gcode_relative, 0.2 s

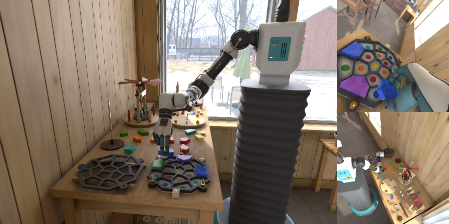R 459 -425 66, 0 0 -100, 98 19 0, 36, tips 15 18 124, 24 70 125, 6 68 125, -10 41 57, -22 42 51. Base. Camera 1229 -103 489, -89 -36 -29, -37 93 0

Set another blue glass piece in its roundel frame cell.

G91 G1 X41.1 Y14.0 Z-0.1 A0.2 B-0.1 C-8.3 S21.4
M100 (ring) -0.9 1.4 -1.1
